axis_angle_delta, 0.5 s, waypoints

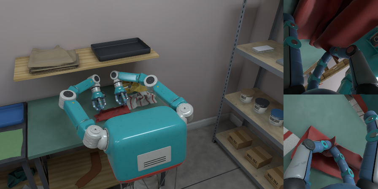R 445 -2 869, -70 1 -71, 0 100 2, 0, tips 0 -8 120, 75 0 122, 0 6 119, -75 0 122. L 431 161 872, -70 -1 -72, 0 -100 1, 0, tips 0 7 120, 81 0 120, 0 -7 120, -76 0 121. Base. Camera -881 381 1858, 78 -31 -55, -37 -93 0

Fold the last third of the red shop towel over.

right position: 0.1 -0.1 0.0; rotation: -0.28 0.96 0.02 0.8; gripper: 0.0; thumb: 0.0 1.1 -0.7; index: 0.0 0.0 0.0; middle: 0.0 -1.5 -1.0; ring: -0.1 0.0 0.0
left position: 0.1 0.1 0.1; rotation: 0.04 1.00 -0.02 1.0; thumb: 0.0 -1.0 -0.7; index: 0.3 0.0 -0.3; middle: 0.0 1.6 -1.0; ring: 0.0 0.0 0.0
base: 0.0 0.0 0.0
